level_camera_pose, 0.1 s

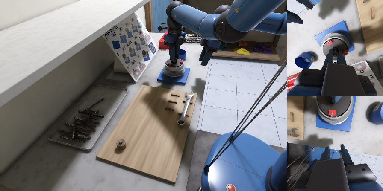R 260 451 807, -26 97 1, 4 0 100, 36. L 119 430 834, 0 100 0, -84 0 -54, 18. Base. Camera 544, -6 62 78, 100 9 0
R565613452474597501504500600036 L530608459500600500416500446018 B500500500

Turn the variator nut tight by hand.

L530607459500600500416500446033
